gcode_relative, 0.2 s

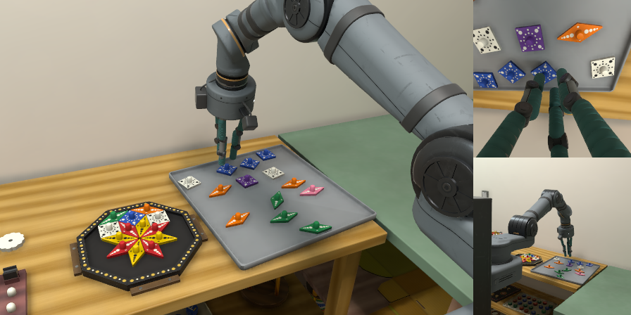R 763 37 66, 24 -4 -97, -70 69 -20, 22. Base. Camera -10 365 535, 79 -37 -49, -41 -91 3

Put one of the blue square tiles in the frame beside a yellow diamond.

G91 G1 X14.9 Y-40.4 Z0.3 A2.2 B-1.3 C-6.9 S22.0
